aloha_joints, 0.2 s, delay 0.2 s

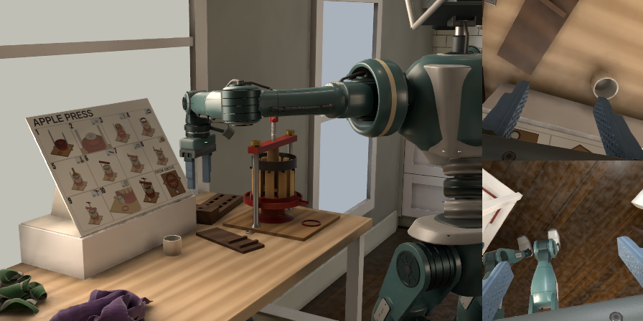R joints 131 68 -123 121 -75 86 -131, 370 -295 275, 1 1 -100, 0 -100 -1, 110. L joints 86 94 -92 95 -90 85 -136, 344 555 176, -1 -1 -100, -69 72 0, 68. Torso joints 420. Base. Camera -1296 1006 601, 92 -32 -21, -33 -94 0
[1.504, 1.644, -1.605, 1.654, -1.569, 1.479, -2.368, 0.62, 2.288, 1.182, -2.155, 2.120, -1.307, 1.509, -2.288, 1.00, 0.420, 0.000, 0.000, 0.000]

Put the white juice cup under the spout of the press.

[1.490, 1.707, -1.800, 1.499, -1.534, 1.265, -2.458, 0.62, 2.289, 1.182, -2.156, 2.119, -1.306, 1.509, -2.289, 1.00, 0.419, 0.000, 0.000, 0.000]
